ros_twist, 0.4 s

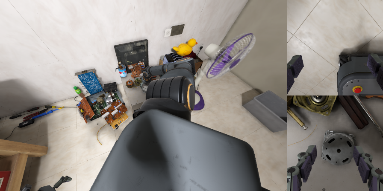R 308 -649 62, 16 -15 -98, -71 -70 0, 66. L 423 216 92, 0 0 -100, 0 -100 0, 106. Camera 80 -68 787, 22 -53 -82, -92 -39 0

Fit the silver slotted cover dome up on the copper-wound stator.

right_twist: {linear: {x: -0.001, y: 0.000, z: 0.001}, angular: {x: 0.00, y: 0.00, z: 0.00}}
right_gripper: {position: 0.090}
left_twist: {linear: {x: 0.000, y: 0.000, z: 0.000}, angular: {x: 0.00, y: 0.00, z: 0.00}}
left_gripper: {position: 0.106}
